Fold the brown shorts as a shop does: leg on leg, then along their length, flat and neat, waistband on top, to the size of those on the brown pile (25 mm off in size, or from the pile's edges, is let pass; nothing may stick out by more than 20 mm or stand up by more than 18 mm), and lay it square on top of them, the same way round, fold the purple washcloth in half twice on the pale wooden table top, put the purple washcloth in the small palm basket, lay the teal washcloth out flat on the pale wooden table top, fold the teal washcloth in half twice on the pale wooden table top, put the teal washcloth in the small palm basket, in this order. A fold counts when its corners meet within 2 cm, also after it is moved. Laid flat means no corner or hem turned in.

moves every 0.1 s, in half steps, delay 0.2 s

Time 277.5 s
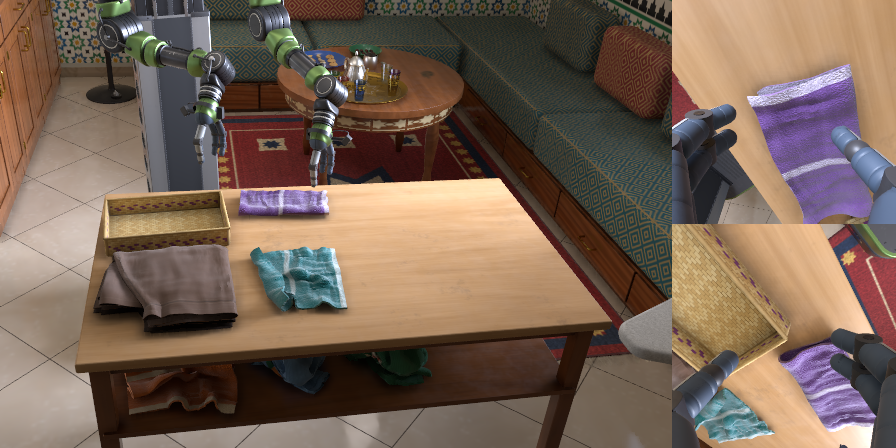C531 R421722698504598479534519592078t500452645i512547646m488547647e355662769 L497738706502600493467494406080t500549646i512452647m488452647e459659795

R493502510 L494502513 B505505497
R491502509500498500500 L491504513500498500500 B505506497
R490504510 L490504515 B505506497
R489502512 L489504516500498500500 B506507496
R488502514500498500500 L487502518 B507508496
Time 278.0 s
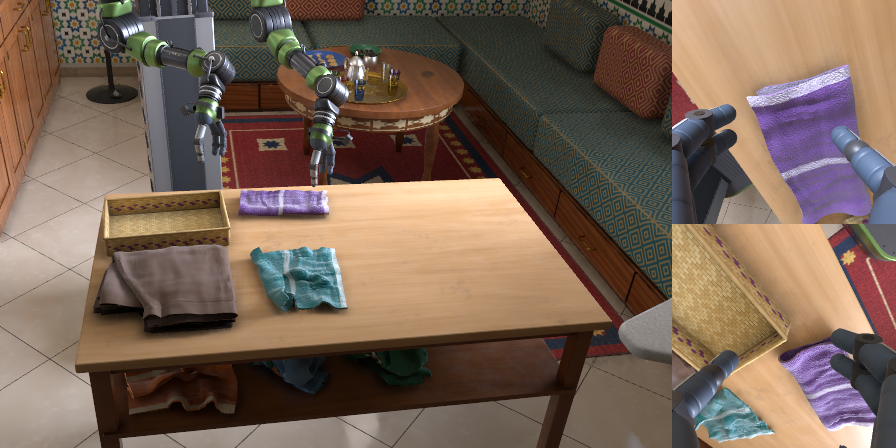C531 R421722698504598479534518592078t500452645i512547646m488547647e355662769 L498738706501600493467493406080t500549646i512452647m488452647e461660796

R486502512 L483504520500498500500 B507509495
R485502514 L486504520500498500500 B507509495
R484502516500498500500 L483504520500498500500 B508509495
R483502517500496500500 L482504522500498500500 B509510495
R481504516 L481504523500496500500 B509511494
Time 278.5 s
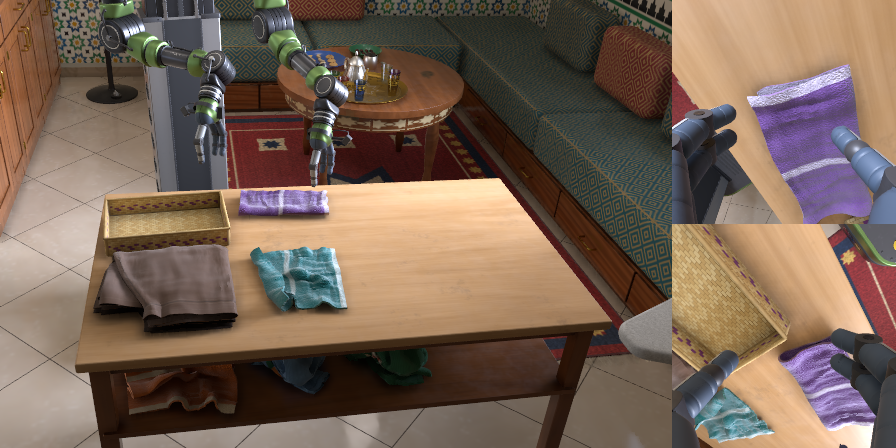C531 R422722698504598479534518592078t500452645i512547646m488547647e356663771 L498738706501600493467494406080t500549646i512452647m488452647e462661798

R481504516502496501500 L482504526 B509511494
R481502516 L482504526 B509511494
R480502518500496500500 L479504527502498501500 B510512494
R480502518 L479502527502496501500 B510512493
R479502519499496502500 L478504528 B510512493
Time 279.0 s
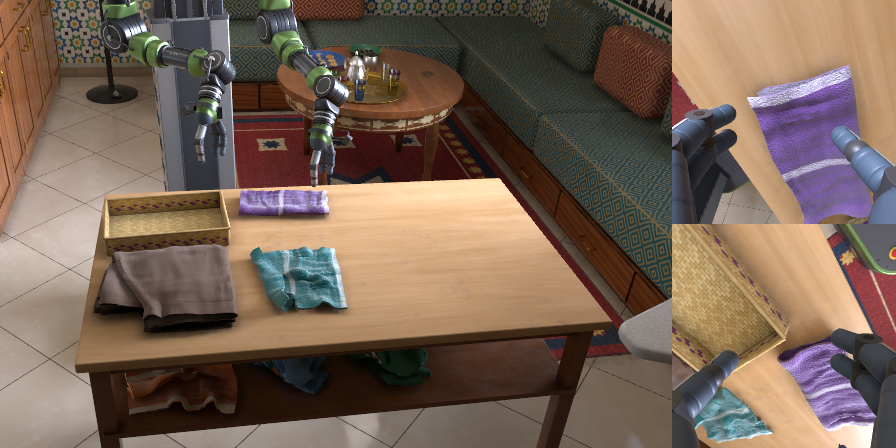C531 R422722698504598480533518593078t500452645i512547646m488547647e357663772 L498738706502600493467494406080t500549646i512452647m488452647e465662800

R477502518 L478504528500496500500 B511513493
R476502520500496500500 L477504530 B511513493
R479504519 L479504529500496500500 B511513493
R476504520500496500500 L478504528 B511513493
R476502520 L477504530500496500500 B511513493
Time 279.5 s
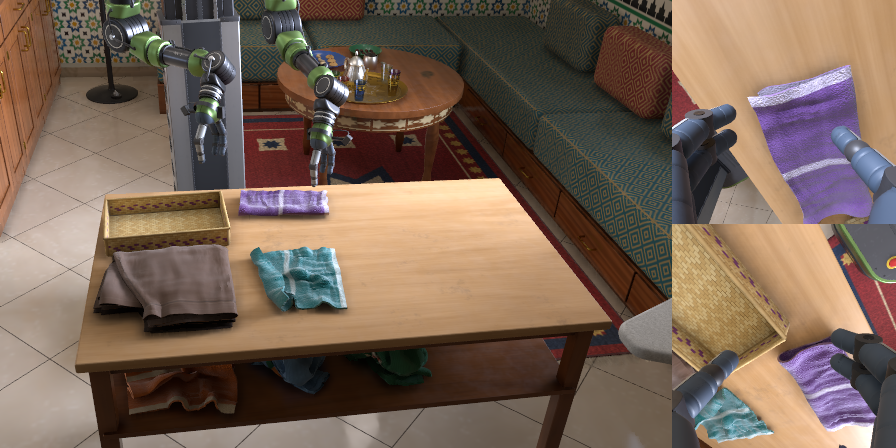C531 R422722698504598479533518592078t500452645i512547646m488547647e358663774 L498738706502600493467494406080t500549646i512452647m488452647e469663802

R476502520500496500500 L477504530 B511513493
R477502518 L477504530500496500500 B511514494
R476504517502496501500 L476504527 B511515495
R476506513 L477506523502496501500 B511516495
R477508508502496501500 L477508518 B511516495
